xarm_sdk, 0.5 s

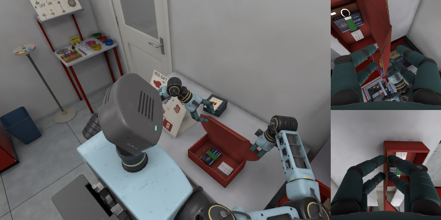R 541 -170 193, 1 23 -97, -100 4 0, 1, tips 18 -7 130, 19 10 131, -19 9 131, -19 -9 130. L 514 82 282, 37 -57 -73, 86 -9 51, 34, tips 18 25 131, 19 -25 131, -19 -25 131, -19 25 131. Base. Camera -68 -279 991, 47 54 -70, 69 -72 -8
right.set_servo_cartesian([540.9, -169.6, 192.7, 179.8, 13.0, -92.3])
right.set_gripper_position(11)
right.move_thumb(18.4, -7.4, 130.5)
right.move_index(18.6, 10.2, 130.9)
right.move_middle(-18.6, 8.6, 130.8)
right.move_ring(-18.6, -9.0, 130.2)
left.set_servo_cartesian([513.7, 82.4, 282.2, 145.1, 27.2, 66.1])
left.set_gripper_position(258)
left.move_thumb(18.5, 25.2, 130.6)
left.move_index(18.6, -24.9, 131.1)
left.move_middle(-18.6, -24.7, 130.7)
left.move_ring(-18.6, 25.0, 130.7)
base.move(0.0, 0.0, 0.0)

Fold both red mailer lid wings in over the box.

right.set_servo_cartesian([541.0, -169.9, 192.6, 179.8, 13.0, -92.3])
right.set_gripper_position(0)
right.move_thumb(18.4, -6.3, 130.3)
right.move_index(18.6, 9.5, 131.3)
right.move_middle(-18.6, 8.1, 130.7)
right.move_ring(-18.6, -7.8, 129.8)
left.set_servo_cartesian([554.0, 135.9, 250.0, 178.6, 14.0, 86.6])
left.move_thumb(18.5, 25.7, 130.6)
left.move_index(18.6, -25.4, 130.4)
left.move_middle(-18.6, -25.3, 130.6)
left.move_ring(-18.6, 25.3, 130.6)
